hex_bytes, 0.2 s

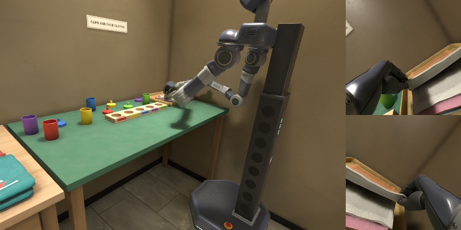R 115 326 1643, -49 80 35, -62 -60 51, 0, tips 17 40 125, 22 55 127, 3 49 126, -12 46 122, -28 49 110. L -19 325 1462, -44 80 42, 62 60 -51, 0, tips 15 -42 125, 22 -56 127, 4 -51 127, -12 -47 122, -28 -49 109. Base. Camera 417, 2 33 94, 100 -7 0

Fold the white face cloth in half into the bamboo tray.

7FD76E82F7988227F7FFF80080080080080080080080080080080080080080080080388F829861806805FFF800800800800800800800800800800800800800800800800800800
